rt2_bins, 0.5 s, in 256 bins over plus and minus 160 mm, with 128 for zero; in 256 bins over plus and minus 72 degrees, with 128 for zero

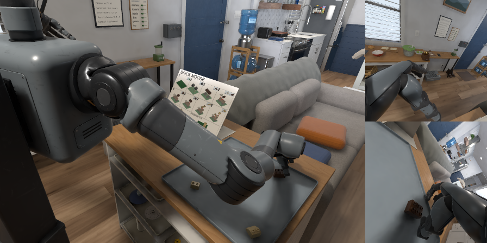R 529 -618 45, 12 -29 -95, 97 22 6, 27, tips 17 17 108, 27 76 109, 6 44 75, -13 40 67. L 440 349 467, 66 -33 -67, -41 -91 5, 96, tips 17 13 122, 29 -106 123, 6 -107 125, -18 -107 121. Base. Camera -263 -501 617, 81 34 -48, 41 -91 4

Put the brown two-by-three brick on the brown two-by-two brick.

0 129 128 121 128 128 128 183 128 128 128 128 128 128 128 128 128 128 128 128 128 128 128 128 128 128 0 128 128 128 128 128 128 128 128 128 128 128 128 128 128 128
